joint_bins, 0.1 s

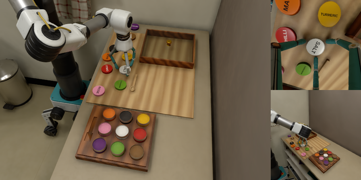R joints 57 44 -96 116 55 -75 80, 437 -142 23, 0 0 -100, 100 -6 0, 70, tips 0 -42 199, 35 21 199, -36 21 199. Torso joints 518. Base. Camera 650 -950 870, -12 62 -78, 98 19 -1

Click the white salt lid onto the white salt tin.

128 128 128 128 128 128 128 102 128 128 128 128 128 128 128 128 128 128 128 128 128
